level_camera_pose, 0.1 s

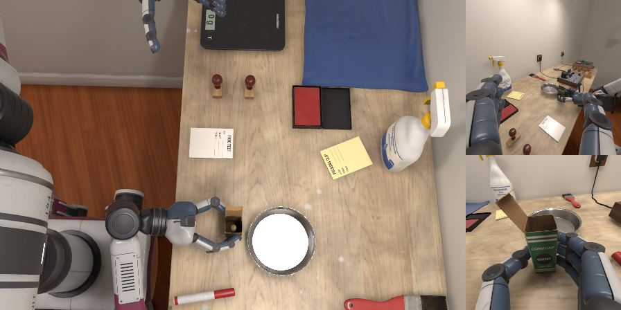R -3 959 112, 95 31 -3, -3 1 -100, 32, tips 0 -25 145, 23 25 147, 0 25 147, -23 25 147. L -86 715 466, 59 7 -81, -81 2 -59, 126, tips 0 76 145, 23 -74 147, 0 -74 147, -23 -74 147. Camera 1885, 0 96 28, 100 0 0
R499740278595531497497501400032t500500500i500500500m500500500r500500500 L479679366559507419419502441126t500500500i500500500m500500500r500500500

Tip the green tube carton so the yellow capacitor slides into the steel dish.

R499739278595531497497501400018t500508498i500496499m500496499r500495499
